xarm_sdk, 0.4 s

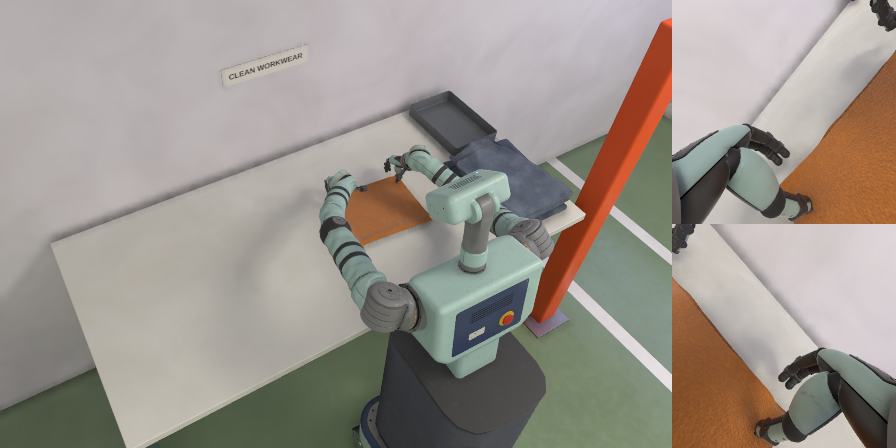R 709 -229 31, 9 0 -100, 99 4 9, 49, tips 13 8 105, 18 70 105, 4 70 105. L 720 14 31, 9 -2 -100, -99 14 -9, 49, tips 12 -9 105, 18 -70 105, 3 -70 105. Base. Camera -558 770 1554, 57 -34 -75, -49 -87 3
right.set_servo_cartesian([709.3, -229.0, 30.7, 174.7, 0.2, 92.3])
right.set_gripper_position(519)
right.move_thumb(12.8, 8.3, 104.6)
right.move_index(17.8, 70.1, 105.5)
right.move_middle(3.7, 70.2, 105.3)
left.set_servo_cartesian([719.7, 14.0, 30.6, -174.8, -0.2, -98.3])
left.set_gripper_position(513)
left.move_thumb(12.3, -8.9, 104.7)
left.move_index(17.9, -70.0, 105.4)
left.move_middle(3.2, -70.3, 105.4)
base.move(0.0, 0.0, 0.0)

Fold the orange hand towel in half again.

right.set_servo_cartesian([709.7, -229.5, 52.1, 172.6, 3.5, 99.7])
right.set_gripper_position(512)
right.move_thumb(13.2, 8.9, 104.6)
right.move_index(17.7, 70.0, 105.5)
right.move_middle(3.7, 70.0, 105.3)
left.set_servo_cartesian([697.5, 9.4, 56.7, -174.7, 1.8, -105.5])
left.set_gripper_position(506)
left.move_thumb(12.5, -9.0, 104.7)
left.move_index(17.8, -69.8, 105.4)
left.move_middle(3.2, -69.8, 105.4)
base.move(0.1, 0.1, 0.0)
